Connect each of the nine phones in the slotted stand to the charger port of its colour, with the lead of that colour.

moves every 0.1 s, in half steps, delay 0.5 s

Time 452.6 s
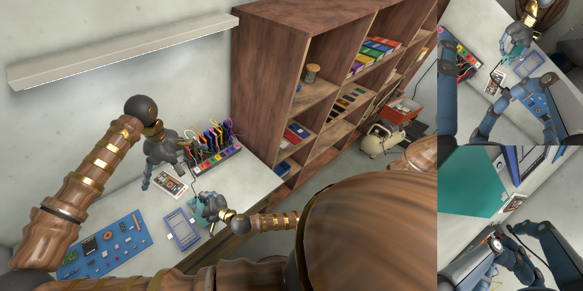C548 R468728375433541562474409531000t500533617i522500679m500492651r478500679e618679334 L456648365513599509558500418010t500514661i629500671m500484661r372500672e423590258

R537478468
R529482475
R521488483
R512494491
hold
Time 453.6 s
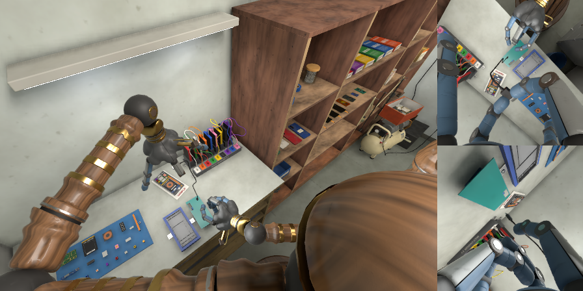C548 R480721364433541562474409532000t500533617i522500679m500492651r478500679e631679320 L456648365513599509558500418010t500514661i629500671m500484661r372500672e423590258

hold
hold
hold
hold
Rt500502504
R502498500
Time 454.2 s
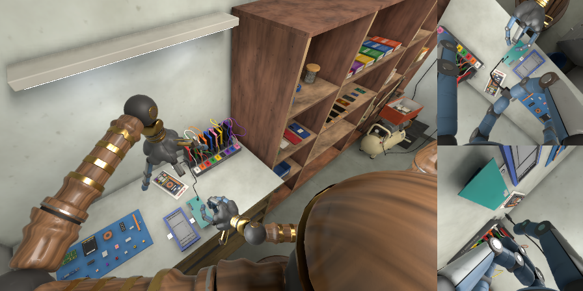C548 R480721364433541562474409531000t500533616i522500679m500492651r478500679e631679320 L456648365513599509558500418010t500514661i629500671m500484661r372500672e423590258

R494506508504500502500t500502505
R481514515508500504500
R471518525508498504500
R467520531506498504500
R469520531504500502500
R473516529
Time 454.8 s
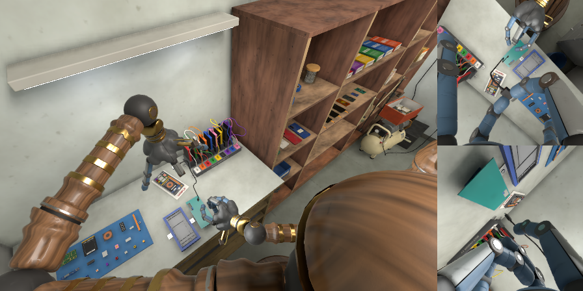C548 R479721364433541562474409531000t500533617i522500679m500492651r478500679e630679320 L456648365513599509558500418010t500514661i629500671m500484661r372500672e423590258

R481510523
R487506515t500502504
R494502506
R500498502t500502505
hold
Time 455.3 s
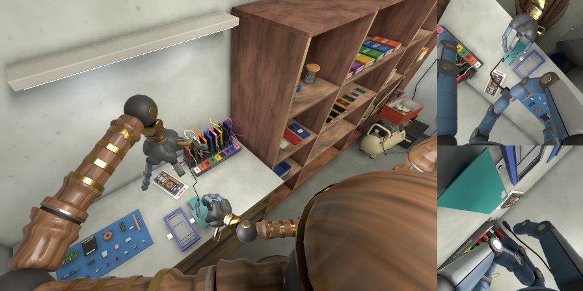C548 R472726370432535564477406526000t500533617i522500679m500492651r478500679e622680329 L456648365513599509558500418010t500514661i629500671m500484661r372500672e423590258

hold
hold
Ri489500499r511500499
Ri484500494r516500494
Ri483500493r517500493
